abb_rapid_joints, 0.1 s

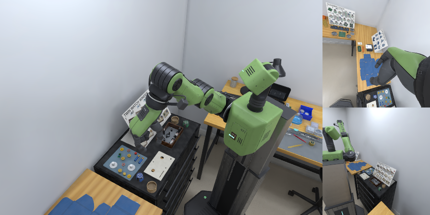R joints 126 -11 11 -111 25, 602 -37 1592, -18 12 -98, 95 -22 -20, 22, tips 15 20 124, 16 70 125, 6 44 75, -10 40 66. Torso joints 856. Base. Camera 875 338 2147, -48 -58 -66, -78 63 2
MoveAbsJ [126.0,-10.7,10.8,-111.5,24.7], vmax, fine, tool0;
g_MoveTo 21.6;
Set_thumb [15.2,20.4,124.4];
Set_index [15.7,70.2,125.4];
Set_middle [6.0,43.7,74.6];
Set_ring [-9.8,39.8,66.2];
Set_torso [856.3];
Set_base [0.0,0.0,0.0];

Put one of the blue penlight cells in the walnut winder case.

MoveAbsJ [126.1,-10.1,4.8,-110.8,17.8], vmax, fine, tool0;
g_MoveTo 14.7;
Set_thumb [15.2,24.3,124.4];
Set_index [14.7,67.9,125.3];
Set_middle [6.0,43.1,75.4];
Set_ring [-9.7,39.7,66.9];
